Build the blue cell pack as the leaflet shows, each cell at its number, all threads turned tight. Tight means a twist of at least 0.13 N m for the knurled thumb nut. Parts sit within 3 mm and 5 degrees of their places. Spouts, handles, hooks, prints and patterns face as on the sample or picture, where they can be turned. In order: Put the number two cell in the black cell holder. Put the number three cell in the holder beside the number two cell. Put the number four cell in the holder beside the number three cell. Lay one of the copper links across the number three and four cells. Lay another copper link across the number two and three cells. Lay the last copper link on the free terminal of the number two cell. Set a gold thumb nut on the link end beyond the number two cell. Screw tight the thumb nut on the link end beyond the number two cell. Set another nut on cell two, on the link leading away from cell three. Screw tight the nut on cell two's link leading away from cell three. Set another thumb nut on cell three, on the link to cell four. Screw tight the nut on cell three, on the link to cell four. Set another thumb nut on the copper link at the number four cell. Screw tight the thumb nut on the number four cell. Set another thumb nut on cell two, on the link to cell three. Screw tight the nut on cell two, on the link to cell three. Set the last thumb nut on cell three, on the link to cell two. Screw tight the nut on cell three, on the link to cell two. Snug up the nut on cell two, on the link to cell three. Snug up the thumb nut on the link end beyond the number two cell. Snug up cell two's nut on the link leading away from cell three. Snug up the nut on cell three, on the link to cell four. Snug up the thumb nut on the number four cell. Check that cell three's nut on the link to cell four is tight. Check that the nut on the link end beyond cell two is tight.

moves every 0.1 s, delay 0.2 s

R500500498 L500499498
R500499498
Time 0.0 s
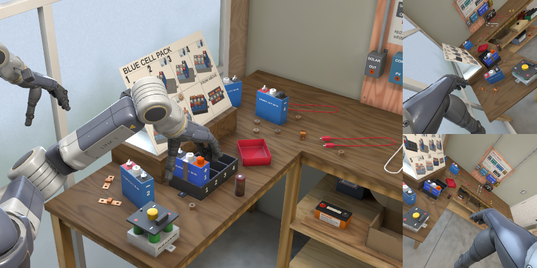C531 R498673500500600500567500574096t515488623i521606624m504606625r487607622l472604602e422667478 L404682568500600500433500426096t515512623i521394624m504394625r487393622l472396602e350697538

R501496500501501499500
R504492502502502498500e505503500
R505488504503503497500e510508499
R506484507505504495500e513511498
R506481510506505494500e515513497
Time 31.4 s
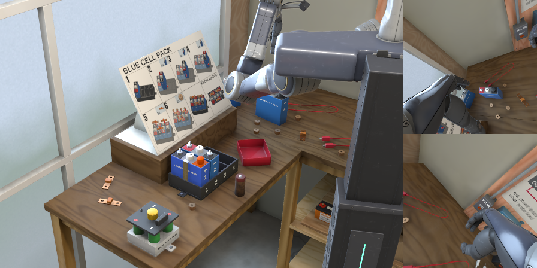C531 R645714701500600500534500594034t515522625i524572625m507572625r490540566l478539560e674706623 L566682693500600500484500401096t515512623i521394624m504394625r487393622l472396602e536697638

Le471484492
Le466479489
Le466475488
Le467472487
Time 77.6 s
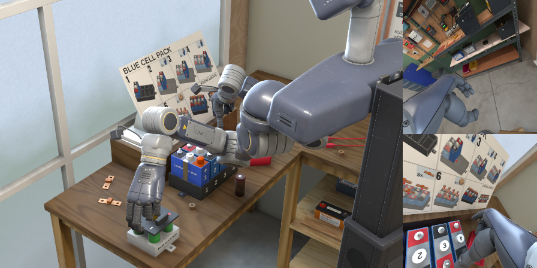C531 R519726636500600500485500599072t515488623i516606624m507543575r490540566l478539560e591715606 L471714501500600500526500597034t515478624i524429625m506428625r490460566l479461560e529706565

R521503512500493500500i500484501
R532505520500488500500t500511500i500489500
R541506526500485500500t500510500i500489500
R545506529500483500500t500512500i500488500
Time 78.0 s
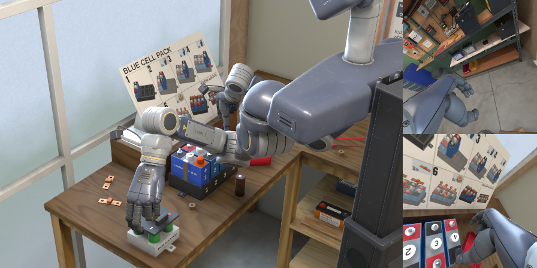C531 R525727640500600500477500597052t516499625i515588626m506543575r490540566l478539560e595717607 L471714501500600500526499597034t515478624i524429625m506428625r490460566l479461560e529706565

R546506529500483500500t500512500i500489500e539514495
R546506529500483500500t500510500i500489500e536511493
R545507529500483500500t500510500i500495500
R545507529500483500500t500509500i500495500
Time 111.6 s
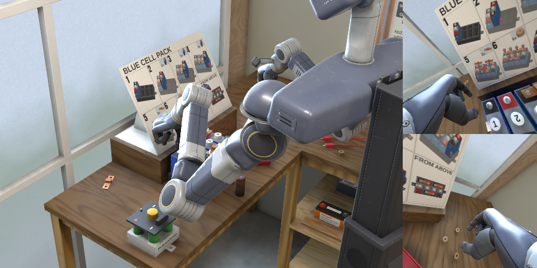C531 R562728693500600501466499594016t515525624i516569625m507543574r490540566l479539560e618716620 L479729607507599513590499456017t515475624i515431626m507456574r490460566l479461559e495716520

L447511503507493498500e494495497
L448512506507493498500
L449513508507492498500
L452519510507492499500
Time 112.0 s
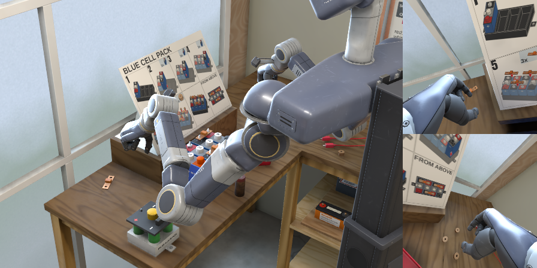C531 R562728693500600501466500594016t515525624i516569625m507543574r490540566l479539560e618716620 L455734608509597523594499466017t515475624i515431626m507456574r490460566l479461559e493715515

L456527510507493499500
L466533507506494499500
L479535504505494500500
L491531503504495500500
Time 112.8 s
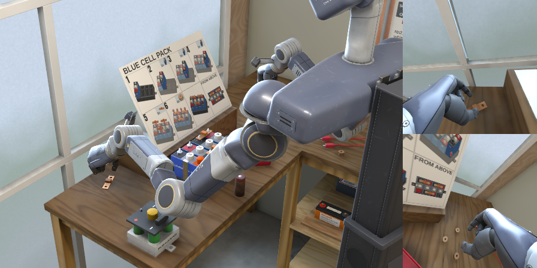C531 R562728693500600501466500594016t515525624i516569625m507543574r490540566l479539560e618716620 L430756613508592538598499482017t515475624i515431626m507456574r490460566l479461559e493714520

hold
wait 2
L502504500
L502510500
L501516499500500501500
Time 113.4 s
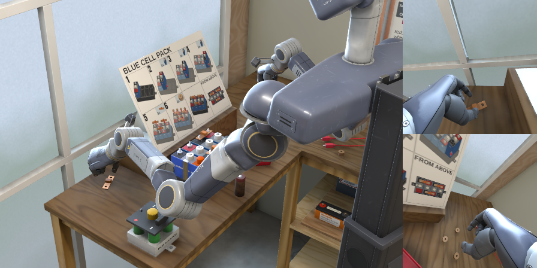C531 R562728693500600501466500594016t515525624i516569625m507543574r490540566l479539560e618716620 L430757613507592538598499483017t515475624i515431626m507456574r490460566l479461559e493714520

L501518499
L501516499
L501511499
L501508499
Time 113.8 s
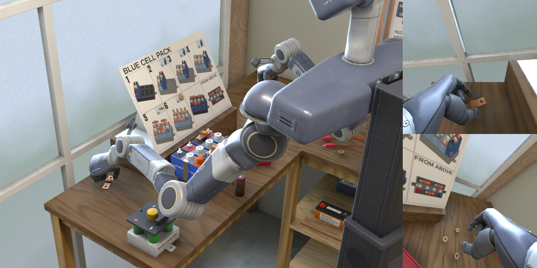C531 R562728693500600501466500594016t515525624i516569625m507543574r490540566l479539560e618716620 L431764613507592538598500482017t515475624i515431626m507456574r490460566l479461559e494716520

L501505499
L500502499
hold
Lt499500500
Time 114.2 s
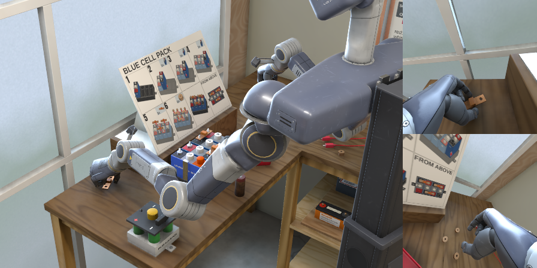C531 R562728693500600501466499594016t515525624i516569625m507543574r490540566l479539560e618716620 L430768613507592538598500482017t516476624i515432626m507456574r490460566l479461559e495716521

hold
Lt499496500i500505500
Lt499495500i500506500
Li500507500
Lt500495500i501507500
Lt500495500i501507500
hold
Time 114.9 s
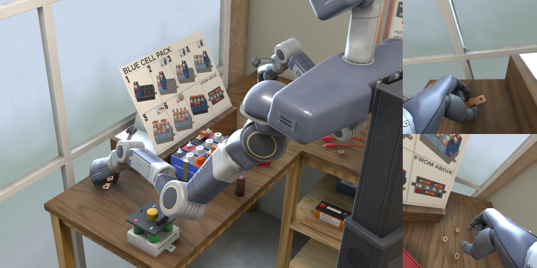C531 R562728693500600501466500594016t515525624i516569625m507543574r490540566l479539560e618716620 L430768613507592538598500483012t515473624i515436626m507456574r490460566l479461559e495716521

Lt500496499i501506498m500500499
Lt500492497i501509496m500500497r500500498l500499498
Lt501488496i502512495r500500497l501500497
Lm500500497
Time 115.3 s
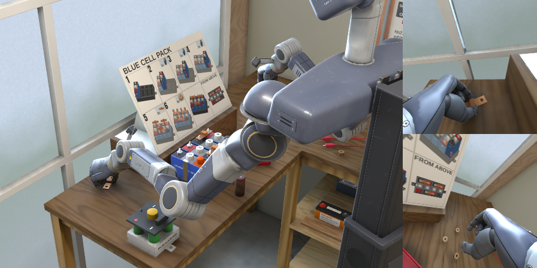C531 R562728693500600501466499594016t515525624i516569625m507543574r490540566l479539560e618716620 L430767613507592538598500483008t515471625i516439627m507456574r490460566l479461559e495716521

Lm500500497r500500497l501500497
Lm500500497r500500497
Lt500491498i501508498m500500497l500500498
L501499500t500489497i501509497m500500497r500500497l500500498
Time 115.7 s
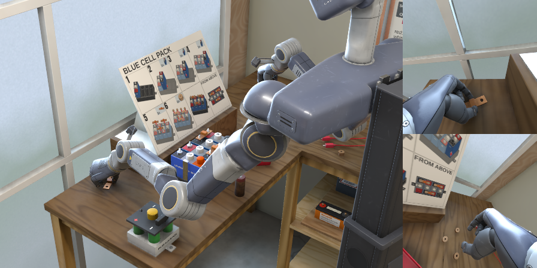C531 R562728693500600501466500594016t515525624i516569625m507543574r490540566l479539560e618716620 L431768613507592538598500482008t516471624i516441625m507456571r490460563l480461556e495716521

L501497500t500488497i501511497m500500497l500500498
L501493499t501489497i502510497m500500497r500500497l500499498
L500486499t501493498i501507498m500500497r500499498
L501481499t501494499i501506498l500499500
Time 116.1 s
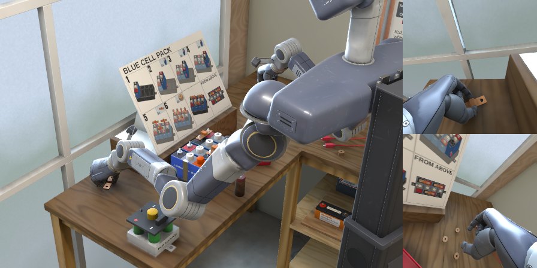C531 R562728693500600501466500594016t515525624i516569625m507543574r490540566l479539560e618716620 L431767613507592538598500482008t515471624i516440626m507456567r491460560l479461554e495716521

L502471499501501500500m499500500r499498500
L504462498500503500500m500500502r499499501e492494494
L509454495500505500500e491493491
L517451492500507500500e493495489
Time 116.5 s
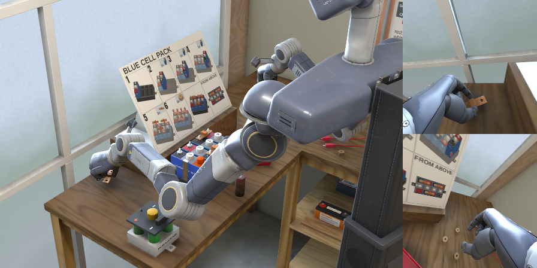C531 R562728693500600501466500594016t515525624i516569625m507543574r490540566l479539560e618716620 L431759613507592539598500482008t515471624i516440626m507456564r490459558l479460553e494716520

L526454488500509500500l500500501
L535461485500509500500t501492498i501508498
L544472483500509499500t501491498i501509498m500500499r500499499l500499499
L550480484500509499500t501489497i501510497m500499498r500499498
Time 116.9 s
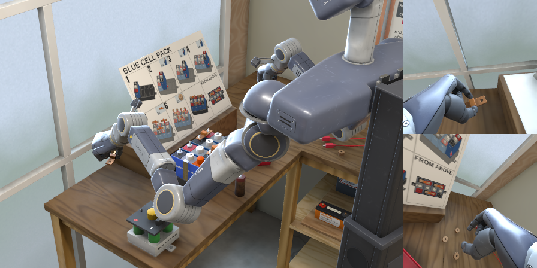C531 R562728693500600501466500594016t515525624i516569625m507543574r490540566l479539560e618716620 L437740610510592538596501473008t515471624i516440626m507456566r490458559l478460553e492715514

L552483490500509500500i502511496e513510490
L553484497499509500500t502487497i502512496m500499498r500499498l500499499e509506496
L553484506499509499500e504502505
L552485515500509499500l500500499e498499512
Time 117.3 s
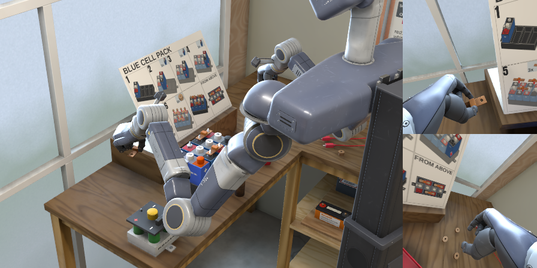C531 R562728693500600501466500594016t515525624i516569625m507543574r490540566l479539560e618716620 L458729604514592537592501461008t515471624i516440626m507455565r490458557l478459552e498720508

L550488521500508499500m500500499e494496518
L548492524500508500500e494495521
L539502522500508500500
L529514516500507499500t501490497i502511496
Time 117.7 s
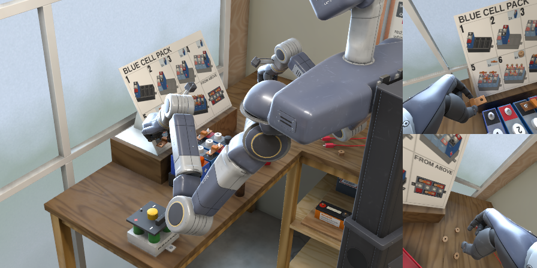C531 R562728693500600500466500594016t515525624i516569625m507543574r490540566l479539560e618716620 L480723609519592534586500450008t516470625i516440626m507455564r490457556l478458551e499720512

L516518508500504499500t500491497i501510497
L506515502501503500500t500495498i501506498m499501501
L501509499m499501502r500501501l501500501
Lm500501503r500501502l501501502
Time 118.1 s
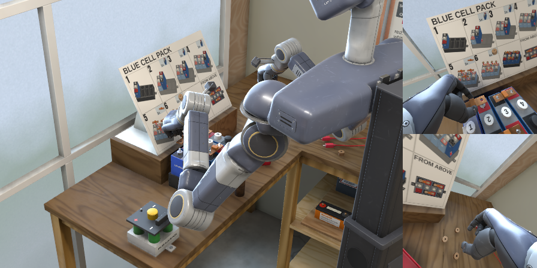C531 R562728694500600500466500594016t515525624i516569625m507543574r490540566l479539560e618716620 L493727617523592532581500442008t516471624i516440626m507455563r490457556l478458551e500721517

hold
hold
hold
L500500499
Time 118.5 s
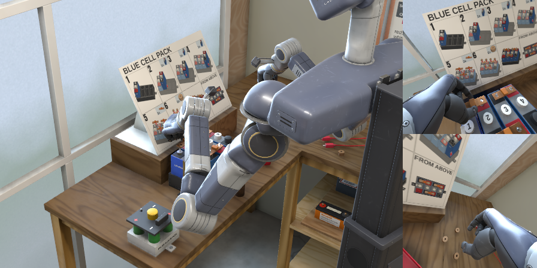C531 R562728693500600501466500594016t515525624i516569625m507543574r490540566l479539560e618716620 L493730617523592532580500440008t515471624i516440626m507456566r490458558l478459553e502722515

L499502500
L498504500
L498505499500499500500
L498506499m500500501r500500501l500500501
L499507499
